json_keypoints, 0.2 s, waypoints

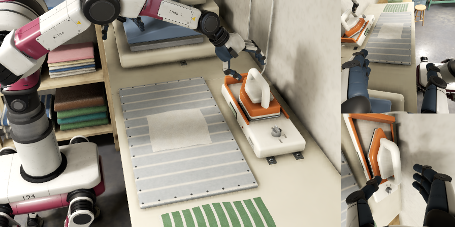R 817 -247 1069, 65 0 -76, 76 0 65, 72, tips 0 -48 145, 23 42 147, 0 42 147, -23 42 147. L 442 121 1079, 14 -79 -59, -99 -7 -14, 126, tips 0 76 145, 23 -74 147, 0 -74 147, -23 -74 147. Camera 364 -1320 1756, 13 78 -61, 98 -20 -4
{"right": {"points": [738.5, -246.7, 1159.5, 782.0, -246.7, 1038.5, 851.7, -246.4, 1098.6], "thumb": [0.0, -47.7, 144.6], "index": [23.0, 41.8, 146.6], "middle": [0.0, 42.0, 146.7], "ring": [-23.0, 41.6, 146.8]}, "left": {"points": [424.9, 216.2, 1149.6, 369.7, 115.8, 1068.2, 513.9, 125.8, 1089.1], "thumb": [0.0, 75.8, 144.9], "index": [23.0, -74.1, 146.5], "middle": [0.0, -74.1, 146.5], "ring": [-23.0, -74.1, 146.5]}}

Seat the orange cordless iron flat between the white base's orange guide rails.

{"right": {"points": [717.1, -246.2, 1193.1, 761.3, -246.1, 1073.1, 828.5, -245.9, 1130.3], "thumb": [0.0, -44.3, 144.5], "index": [23.0, 42.1, 146.6], "middle": [0.0, 41.5, 147.0], "ring": [-23.0, 42.0, 146.8]}, "left": {"points": [424.9, 216.0, 1149.6, 369.8, 115.7, 1068.2, 514.0, 125.8, 1089.2]}}
